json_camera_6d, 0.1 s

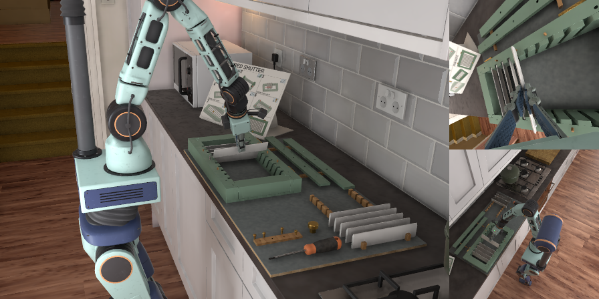R 55 -13 1691, 9 59 80, 27 76 -59, 5. Base. Camera 712, 1 -93 -36
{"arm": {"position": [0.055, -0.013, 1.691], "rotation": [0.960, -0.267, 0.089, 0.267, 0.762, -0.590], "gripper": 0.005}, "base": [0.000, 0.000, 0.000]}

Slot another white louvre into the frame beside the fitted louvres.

{"arm": {"position": [0.053, -0.007, 1.696], "rotation": [0.957, -0.274, 0.092, 0.275, 0.762, -0.587], "gripper": 0.000}, "base": [0.000, 0.000, 0.000]}
